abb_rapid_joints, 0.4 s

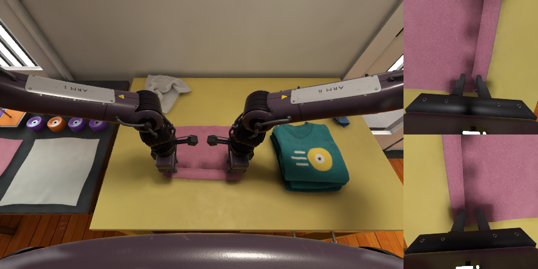R joints 95 31 -123 108 -53 -4 74, 407 -99 802, 0 11 -99, 100 -1 0, 26. L joints 95 30 -123 108 -54 -4 75, 408 95 802, 0 -10 -99, -100 0 0, 26. Torso joints 718. Base. Head 0 56. Camera 127 0 1417, 55 0 -83, 0 -100 0
T_ROB_R: MoveAbsJ [95.0,31.2,-123.3,108.3,-53.3,-3.6,74.3], vmax, fine, tool0;
T_ROB_R: g_MoveTo 25.7;
T_ROB_L: MoveAbsJ [94.8,30.4,-122.7,108.0,-54.0,-3.7,74.6], vmax, fine, tool0;
T_ROB_L: g_MoveTo 25.8;
Set_torso [718.2];
Set_base [0.0,0.0,0.0];
Set_head [0.0,56.1];

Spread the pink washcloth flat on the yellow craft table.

T_ROB_R: MoveAbsJ [95.5,31.5,-123.0,109.0,-53.8,-3.6,74.6], vmax, fine, tool0;
T_ROB_L: MoveAbsJ [95.2,30.8,-122.4,108.7,-54.2,-3.6,74.8], vmax, fine, tool0;
T_ROB_L: g_MoveTo 25.7;
